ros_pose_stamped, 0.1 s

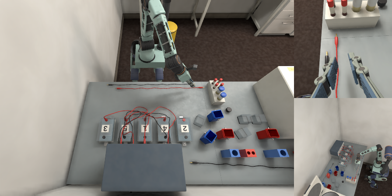R 393 312 106, -1 60 -80, 98 18 12, 27. Base. Camera 887 5 889, -44 0 -90, 0 100 0
pose: {position: {x: 0.3932, y: 0.3119, z: 0.1065}, orientation: {x: -0.594, y: -0.739, z: -0.243, w: 0.205}}
gripper: {position: 0.0271}
base: {forward: 0.0000, left: 0.0000, turn_left: 0.000}

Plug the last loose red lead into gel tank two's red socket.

pose: {position: {x: 0.3730, y: 0.3476, z: 0.0815}, orientation: {x: -0.626, y: -0.694, z: -0.259, w: 0.245}}
base: {forward: 0.0001, left: 0.0000, turn_left: 0.000}
